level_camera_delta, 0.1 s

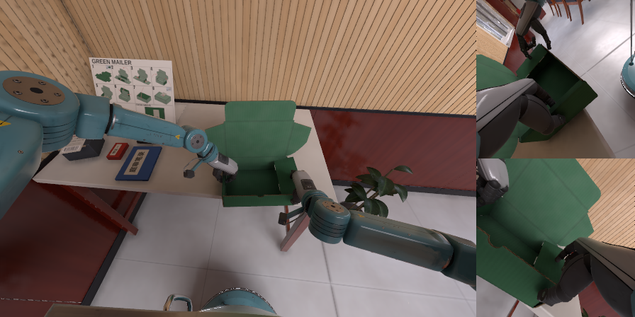R 184 504 309, 2 93 35, 6 -35 93, 45, tips 15 6 124, 15 88 125, 6 43 74. L -48 529 358, -13 99 6, -99 -12 -4, 0, tips 16 -36 123, 17 -54 122, 7 -45 62. Base. Head 3 49. Camera 1357, 0 75 66, 100 0 0

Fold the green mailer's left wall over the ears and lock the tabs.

R503515497494501500486t500500500i501484500m500500500 L501501501500502483500t505464480i505525486m500500500 B500500500 E500500
